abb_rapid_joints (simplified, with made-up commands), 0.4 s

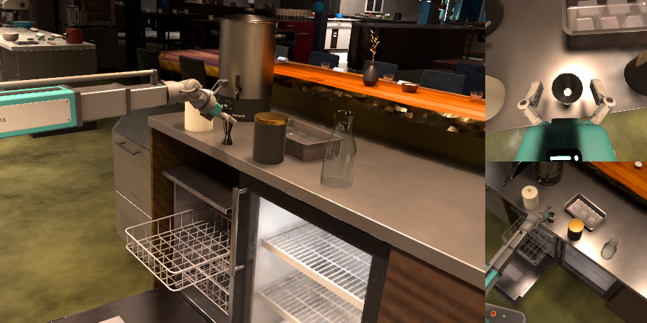R joints 19 129 113 -17 -38 -160, 871 -311 894, 69 -42 -58, -51 -86 1, 69. Torso joints 682. Camera -474 -1012 1298, 85 40 -34, 45 -89 5
MoveAbsJ [18.5,129.1,113.1,-16.9,-37.6,-159.7], v10, fine, tool0;
g_MoveTo 69.5;
Set_torso [681.7];

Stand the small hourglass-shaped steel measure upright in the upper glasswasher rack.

MoveAbsJ [18.6,129.0,113.0,-16.8,-37.7,-159.7], v10, fine, tool0;
g_MoveTo 29.4;
